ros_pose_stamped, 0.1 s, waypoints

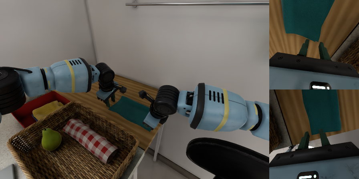R 535 13 963, 33 22 -92, 89 -40 23, 33. L 639 232 954, 20 5 -98, -91 37 -17, 33. Base. Head 10 35. Camera 168 15 1392, 81 14 -57, 17 -99 0
right_pose: {position: {x: 0.5346, y: 0.0126, z: 0.9632}, orientation: {x: 0.810, y: 0.549, z: 0.204, w: 0.000}}
right_gripper: {position: 0.0333}
left_pose: {position: {x: 0.6393, y: 0.2321, z: 0.9543}, orientation: {x: -0.558, y: 0.823, z: -0.037, w: 0.099}}
left_gripper: {position: 0.0332}
base: {forward: 0.0000, left: 0.0000, turn_left: 0.000}
head: {pan: 0.173, tilt: 0.610}

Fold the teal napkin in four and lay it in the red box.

right_pose: {position: {x: 0.5397, y: -0.0207, z: 1.0184}, orientation: {x: 0.796, y: 0.555, z: 0.222, w: 0.098}}
right_gripper: {position: 0.0358}
left_pose: {position: {x: 0.6415, y: 0.2199, z: 0.9856}, orientation: {x: -0.596, y: 0.798, z: -0.085, w: 0.015}}
base: {forward: 0.0000, left: 0.0000, turn_left: 0.001}
head: {pan: 0.172, tilt: 0.607}
